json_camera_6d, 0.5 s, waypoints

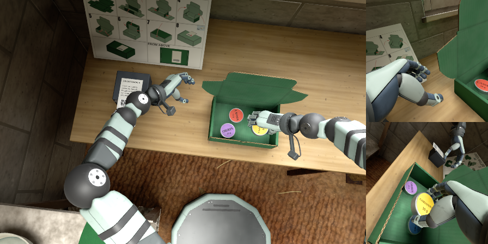R 253 20 949, -2 23 97, -90 -43 8, 48, tips 12 10 104, 17 70 105, 3 70 105, -11 65 102. L 18 -101 947, 62 24 74, -27 96 -8, 50, tips 12 -8 104, 18 -71 105, 3 -70 105, -10 -71 102. Base. Camera 1040, 1 -22 -97
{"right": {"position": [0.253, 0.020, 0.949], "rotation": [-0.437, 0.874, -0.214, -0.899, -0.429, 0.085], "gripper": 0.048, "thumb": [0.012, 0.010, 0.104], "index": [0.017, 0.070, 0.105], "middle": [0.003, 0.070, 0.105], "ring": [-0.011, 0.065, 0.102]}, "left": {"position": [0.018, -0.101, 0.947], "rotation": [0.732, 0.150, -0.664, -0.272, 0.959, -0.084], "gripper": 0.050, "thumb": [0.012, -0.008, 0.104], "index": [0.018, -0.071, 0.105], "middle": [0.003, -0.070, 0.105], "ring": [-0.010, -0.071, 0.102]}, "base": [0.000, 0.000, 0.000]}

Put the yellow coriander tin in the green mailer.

{"right": {"position": [0.244, 0.038, 1.039], "rotation": [-0.438, 0.874, -0.212, -0.899, -0.431, 0.083], "gripper": 0.034, "thumb": [0.014, 0.031, 0.101], "index": [0.017, 0.056, 0.103], "middle": [0.003, 0.064, 0.104], "ring": [-0.011, 0.065, 0.102]}, "left": {"position": [0.018, -0.101, 0.947], "rotation": [0.733, 0.150, -0.663, -0.273, 0.958, -0.085], "gripper": 0.050, "thumb": [0.012, -0.008, 0.104], "index": [0.018, -0.071, 0.105], "middle": [0.003, -0.070, 0.106], "ring": [-0.010, -0.071, 0.102]}, "base": [0.000, 0.000, 0.000]}
